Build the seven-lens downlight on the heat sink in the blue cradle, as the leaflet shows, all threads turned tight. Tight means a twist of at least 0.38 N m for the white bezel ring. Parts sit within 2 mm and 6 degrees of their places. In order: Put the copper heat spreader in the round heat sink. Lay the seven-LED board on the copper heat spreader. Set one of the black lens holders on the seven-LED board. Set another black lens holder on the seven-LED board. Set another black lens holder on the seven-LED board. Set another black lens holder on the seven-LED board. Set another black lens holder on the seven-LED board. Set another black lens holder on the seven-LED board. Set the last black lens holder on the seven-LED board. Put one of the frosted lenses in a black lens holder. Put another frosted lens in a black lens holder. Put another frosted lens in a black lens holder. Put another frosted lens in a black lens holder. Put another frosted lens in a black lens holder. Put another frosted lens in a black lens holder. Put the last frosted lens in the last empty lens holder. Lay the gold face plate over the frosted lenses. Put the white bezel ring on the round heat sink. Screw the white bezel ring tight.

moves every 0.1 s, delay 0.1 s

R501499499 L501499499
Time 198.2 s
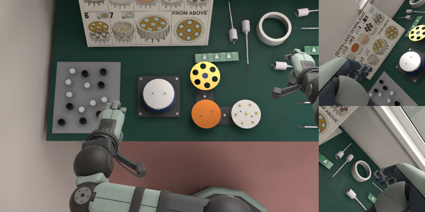C577 R587716322500600499510501599080t513490603i518589604m503590605r489590602e623648241 L478698283500600501489501401081t513510603i518411604m503411605r489410602e527636234

B501504502
B505514506
B511527511
B515540516
B518549520
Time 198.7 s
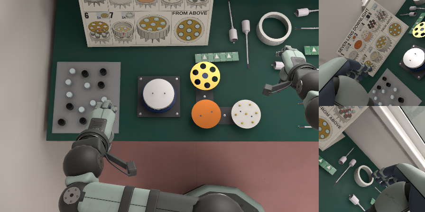C577 R574715327500600499508501600080t513490603i518589604m503590605r489590602e611648248 L467697285500600501492501400081t513510603i518411604m503411605r489410602e516636238

B519554522
B520554522
B518550521
B516543518
B512532513
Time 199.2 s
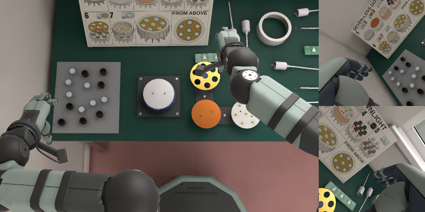C577 R536716339501600499500501600080t513490603i518589604m503590605r489590602e581648262 L432698288500600501499501400081t513510603i518411604m503411605r489410602e486636245

B507518507
hold
hold
hold
R499500499
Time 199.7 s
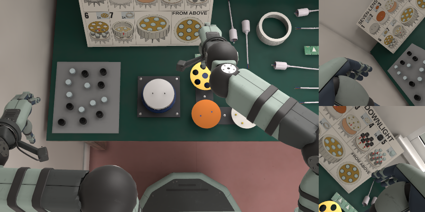C577 R531715340500600499499501600080t513490603i518589604m503590605r489590602e576648264 L428697288500600501500501400081t513510603i518411604m503411605r489410602e482636246

hold
hold
hold
hold
hold
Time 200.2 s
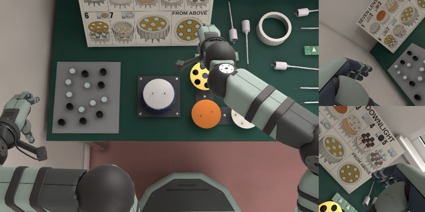C577 R530716340501600499499501600080t513490603i518589604m503590605r489590602e575648264 L427698289500600501500501400081t513510603i518411604m503411605r489410602e481636246

R500495499e498497501 L501495499e499496501
R499487499e498489501 L500487499e499488501
R500480499e499482501 L500480499e499481501
R502477498e500479501 L501477498e499479501
R502480499e500481502 L502480499e499480502
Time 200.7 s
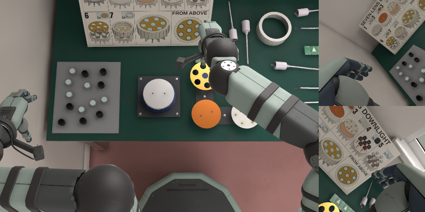C577 R530709340501600499499501600080t513490603i518589604m503590605r489590602e575641264 L427691289500600501500501400081t513510603i518411604m503411605r489410602e481629246

R502487499e499488502 L502487499e499487502
R501496499
hold
hold
hold
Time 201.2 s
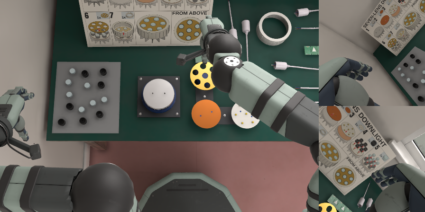C577 R530706340501600499499501600080t513490603i518589604m503590605r489590602e575638265 L427688289500600501500501400081t513510603i518411604m503411605r489410602e481626246

hold
hold
Ri501500500r500493501
Rm501500500r500468497
Ri502500500m502500500r501447475
R501499499r502456458
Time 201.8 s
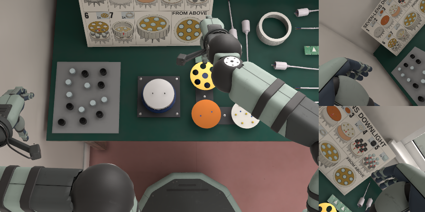C577 R530706340501600499499501600080t513490603i519589604m504590605r490567602e575638264 L427688289500600501500501400081t513510603i518411604m503411605r489410602e481626246

Rr501479462
Rr501496480
Rr501499494
Rr500500495
Lm500501500
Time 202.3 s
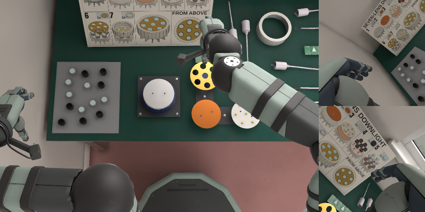C577 R530706340501600499499501600080t513489603i520589604m505590605r492533559e575638264 L427688289500600501500501400081t513510603i518411604m503411605r489410602e481626246

Li498500500m500513500r500507501
Li497500500m500540488r500532497
Li496500500m501546471r501553476
Li497500500m502534461r502545460
Lm502514470r501522459
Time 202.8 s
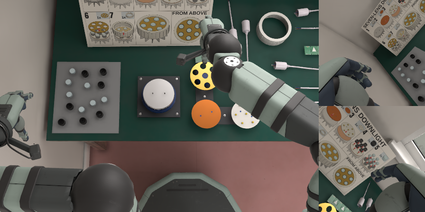C577 R530706340501600499499501600080t513489603i520589604m505590605r491534555e575638264 L427688289500600501500501400065t513510603i514411604m504456585r491456589e481626246

hold
Lr501499492
Lr500499497
R503504497498502501500t500503501i500494501m500497500 L504503501t500497501i500503501
R506511494494504502500t500507501i500490501m500493500 L509508503500501500500t500493501i500506501r500500499
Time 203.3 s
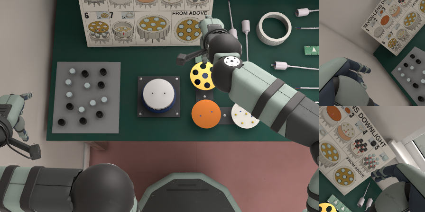C577 R530706340500600499499501600080t513489603i520589604m505590605r491534555e575638265 L427688289500600501500501400061t513511603i513411604m506463563r491466556e481626246

R510521491490508504500t500509501i500489500m500490500 L516516507500503499500t500490501i500509501
R514531488485511506500t500510500i500490500m500489500 L522524511500504499500t500490500i500510500e507504509
R516538485481514507500t500510500i500490500m500489500 L527530514499505499500t500490500i500510500e509504509
R518542483480516508500t500511500i500490500m500489500 L530532516499505499500t500490500i500510500
R519544481479516508500t500511500i500489500m500489500 L531534516500506499500t500489500i500510500
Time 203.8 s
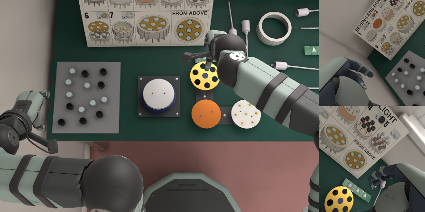C577 R536720334489596475516526595056t513504604i520571605m505574605r491534555e581644273 L437699295502600500494500400039t513496604i513426605m506463563r492466555e486628251

R519545481478516508500t500512500i500489500m500489500 L531535516500506499500t500489500
R519545481478516508500t500511500i500489500m500489500 L531534516500506499500t500492500i500505500
R520546481479517508500t500510500i500495500m500489500 L531534517500505499500t500498500i500505500
R519543481480516507500t500509500i500495500m500495500 L531534516500505498500t500498500e506512516
R517540482481514507500t500503500m500496500 L532535516500505498500t500493499i500509499m500500499r500500499e504512515
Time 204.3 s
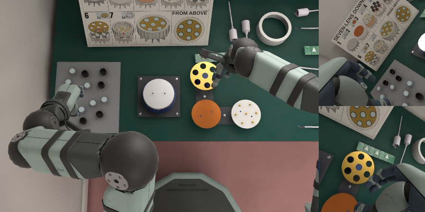C577 R545744323464577448535563569024t513520605i520557605m505557605r491534555e594659283 L453718304504600499484499401022t513485605i513437605m506463563r492466555e491635261

R514532486485512506500i500499500m500499500 L530533515500505499500t499500500i499500500r500501500e506515518
R510523490489509504500t500506498i500497499m500495499 L526529514500505499500t500496499i500504499r500501500e506516518
R506514493493505503500t500501500i500499500m500499500 L521524511500504499500t500502500i500497500r500500501e500510512
Rt500503500i500498500m500499500 L516517508500503499500e497506506
R501500498t500499500i500501500m500501500 L509509504
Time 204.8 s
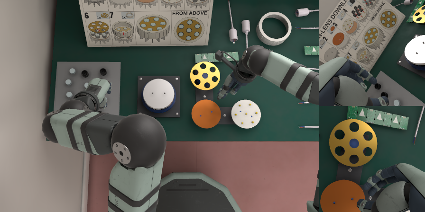C577 R550757318449561439539579547015t513525604i520553605m505553605r491534555e600668287 L466734312506600497476499403017t513481604i513440605m506463562r492467556e492640267

Ri500501500 L504504500
Rt500499500 L501500499
hold
hold
hold
hold
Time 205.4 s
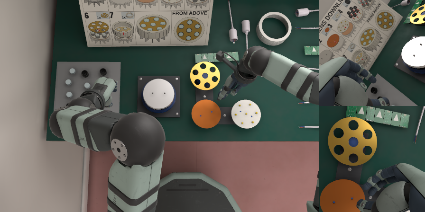C577 R550756318449561439539579547017t513524604i520554605m505554605r491534555e600668287 L468736313506600497475499403019t513483604i513438605m506463562r492466556e492641268

R500499498 L500499498
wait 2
R500499499 L500499499
hold
R500500498
R499507497
R497515496
R496522496
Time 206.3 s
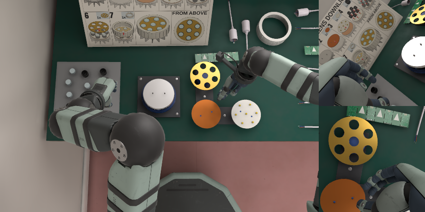C577 R549758317449561439539579547017t513524604i520554605m505554605r491534555e600670287 L468735313506600497475499403019t513483604i513438605m506463562r492466556e492641268

R496524496
R496521496
R496515495
R496508493
R495503492
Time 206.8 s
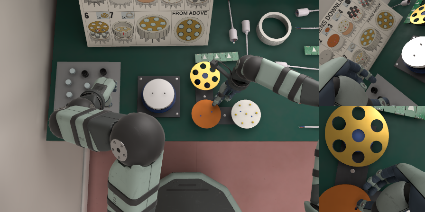C577 R547769315450561439539579547017t513524604i520554605m505554605r491534555e599676289 L468736313506600497475499403019t513483604i513438605m506463562r492466556e492641268

hold
hold
R500499499
Rt500503500i500497500m500497500
Rt500504500i500495500m500495500
Rt500504500
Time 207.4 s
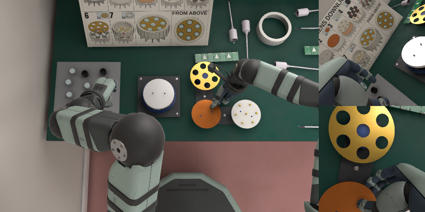C577 R546769314449561439539579547012t513527604i520552605m505551605r491534555e599676289 L468735313506600497475499403019t513483604i513438605m506463562r492466556e492641268

Rt500504500i500495500m500495500
Rt500503500i500495500m500495500
Rt500503500i500495500m500495500
Rt500504500i500494500m500495500
Rt499500500i500499500m500499500
